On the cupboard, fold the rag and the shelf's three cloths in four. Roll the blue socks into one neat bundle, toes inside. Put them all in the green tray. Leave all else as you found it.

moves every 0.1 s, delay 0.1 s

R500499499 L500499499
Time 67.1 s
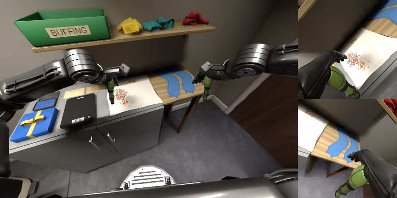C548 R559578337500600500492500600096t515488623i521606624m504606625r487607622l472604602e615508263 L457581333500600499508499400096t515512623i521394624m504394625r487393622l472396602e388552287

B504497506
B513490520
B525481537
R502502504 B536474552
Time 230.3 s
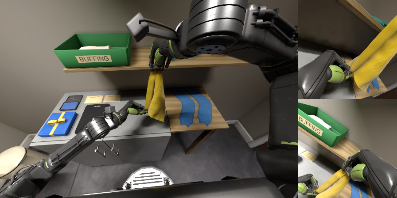C548 R505547329483596523484474595000t515556618i525551624m503554624r487550621l473552609e589532308 L495603324592537511512500401000t514459625i521451625m502453624r487453622l472451609e396611252

R501499499 L498498499500500501500
R503500499499500501500 L495497499500500503500i497522489
R505501499 L492495499500500505500
R507502499499501501500 L489493499500500506500e487485507
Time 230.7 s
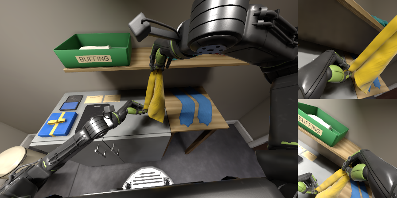C548 R506547329482596522484475595000t515556618i525551624m503554624r487550621l473552609e590532308 L493603324591540511512500401000t514457624i522449626m502453625r487453622l472451609e394610253

R508503500498501501500 L486492499500500508500
R508504500497500502500 L484491499499500509500
R508504500498500502500 L484490500499500509500
R507504500498501501500 L485489500500500509500
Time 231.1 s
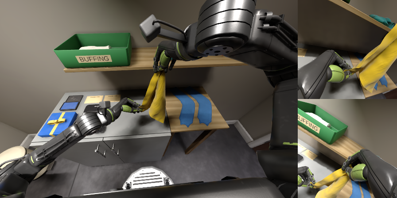C548 R509549329480596519485478596000t515556618i525551624m503554624r487550621l473552609e594535306 L486600324585551511512501401000t514457624i522449626m502453624r487453622l472451609e388603256

R507505499498501501500 L487490499500500508500
R506505499498501501500 L489491499500500507500
R505504499498501501500 L490491499500500507500
R504505500498500501500 L490491500500501507500
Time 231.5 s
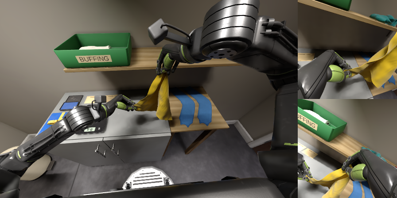C548 R512551329479596517487480597000t515556618i525551624m503554624r487550621l473552609e597537305 L481596324579561510511502401000t514457624i522449626m502453624r487453622l472451609e384596259

R504506500498500502500 L490490500500501507500
R505506500 L490490499499500507500
R505505499498501501500 L490489499499500507500
R504506499498501501500 L490489499500500508500
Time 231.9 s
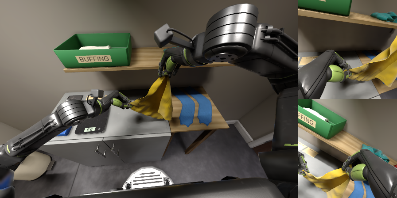C548 R514554330477596514488482598000t515556618i525551624m503554624r487550621l473552609e600540303 L476593324572569509511502401000t514457624i522449626m502453624r487453622l472451609e381590262

R503507499498501502500 L490488499500500508500
R504508499498500502500 L490486500500500509500
R504509500498500501500 L489485500500500510500t505466481
R504510500497501501500 L489485500499500510500
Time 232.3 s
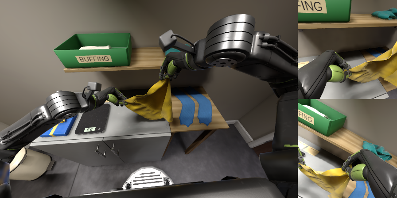C548 R515558330474596511489486598000t515556618i525551624m503554624r487550621l473552609e602543302 L471588324562578510510504401000t514457624i522449626m502453624r487453622l472451609e380584265

R503510499497501502500 L489485500499500509500
R502511499498501502500 L491484499500500509500
R501510499498501502500 L492484499500500510500
R501510499497501502500 L493485500500501510500
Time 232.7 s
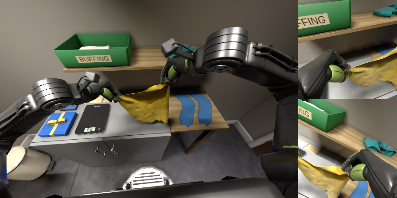C548 R516562330472596508490489599000t515556618i525551624m503554624r487550621l473552609e604546301 L466583324552585509510504401000t514456624i522449626m502453624r487453622l472451609e380577270

R500511499 L494485500499501509500
R500512499498500501500 L494484500499500509500
R500510499497500502500 L494485500500500509500
R499509499498501502500 L495486500500500508500
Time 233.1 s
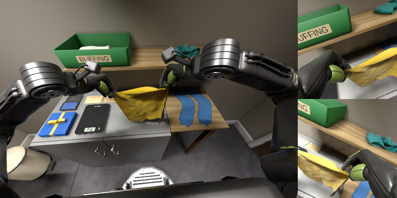C548 R516568330470595504491493599000t515556618i525551623m503554624r487550621l473552609e605549300 L462576325538592508508505400000t514456624i522449626m502453624r487453622l472451609e382571277

R499507499499501501500 L496489499500500506500
R500504499 L497492499500500504500
R500502499499500501500
L500498499500500501500
